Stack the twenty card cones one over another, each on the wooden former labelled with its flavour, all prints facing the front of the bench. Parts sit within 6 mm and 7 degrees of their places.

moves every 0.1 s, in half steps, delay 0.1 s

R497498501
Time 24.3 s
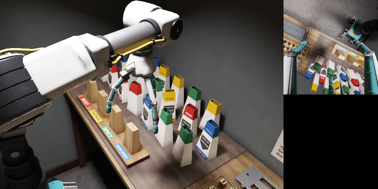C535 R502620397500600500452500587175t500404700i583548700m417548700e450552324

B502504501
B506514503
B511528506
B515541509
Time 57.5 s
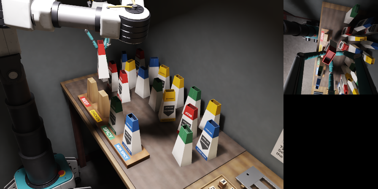C535 R456617511499600500596501529033t500475699i518512699m482513698e493562432

R412536526500450500500
R438542519
R466534510
hold
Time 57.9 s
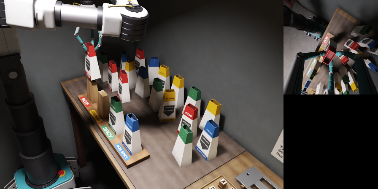C535 R443623515499600499585501553033t500475699i518512699m482513698e492565443

R493506500502500501500
hold
hold
hold
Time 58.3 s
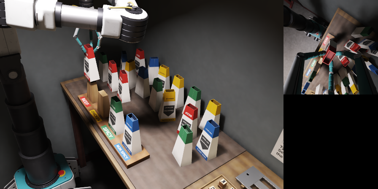C535 R442624515499600500584501554033t500475699i518512699m482513698e492566443

R496522500
R497548498497500501500
R497582498
R498602499
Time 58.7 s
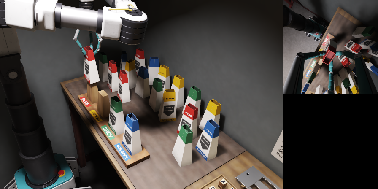C535 R442629515498600499584502554033t500475699i518512699m482513698e491568443

R498618499499502502500
R497620501
R496610500
R496594500
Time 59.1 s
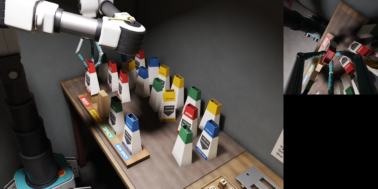C535 R442647515498600498585503553033t500475699i518512699m482513698e490577441

R496568500
R497546501
R497524501
R497512501
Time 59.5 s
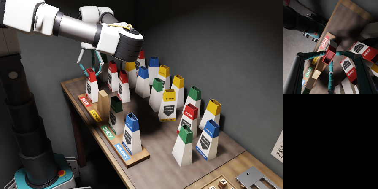C535 R442658515498600498585503553033t500475699i518512699m482513698e488583439

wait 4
Ri496496499m502497499
R497500501t500500499i501499499m498499500
Rt500491500i511504500m489504501
Rt500485500i517508500m484507501
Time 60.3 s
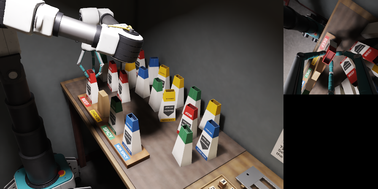C535 R442659515498600499585503553033t500475699i518512699m482513698e488583439

R497498501t500486501i516508501m484508501
R497490501m491505500
R497468501t500498500m497502500
R497442501
